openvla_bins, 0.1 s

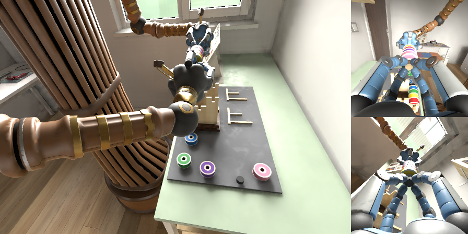R 65 -182 594, 19 -66 72, 97 2 -23, 23, tips 0 -23 177, 21 1 176, 0 20 176, -21 0 177. L 93 -291 711, -18 67 -72, -73 -59 -36, 16, tips 0 17 179, 19 0 179, 0 -19 179, -17 0 179. Base. Camera 602, -11 -74 -66

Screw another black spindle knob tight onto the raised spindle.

128 128 128 131 119 139 10 128 128 128 128 128 128 128 128 128 128 128 128 129 127 127 122 153 101 0 128 127 127 126 128 126 128 130 126 130 128 126 128 128 128
